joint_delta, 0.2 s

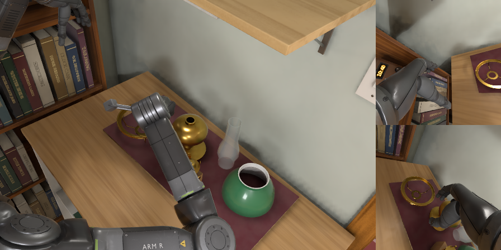R joints 56 48 -41 116 48 -77 36, 531 -196 164, 14 8 -99, 96 24 15, 60, tips 15 9 124, 24 84 125, 6 84 125, -10 40 66, -21 39 60. L joints 86 5 -30 80 26 -115 32, 599 83 351, 0 0 -100, -100 0 0, 96, tips 15 12 123, 21 -106 124, 4 -106 125, -13 -107 122, -28 -104 102. Torso joints 229. Base. Camera -61 -502 850, 66 22 -72, 38 -92 5

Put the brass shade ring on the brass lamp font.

R541402453406451480493501t500500500i500500499m500500500r500500500l499500500 B500500500
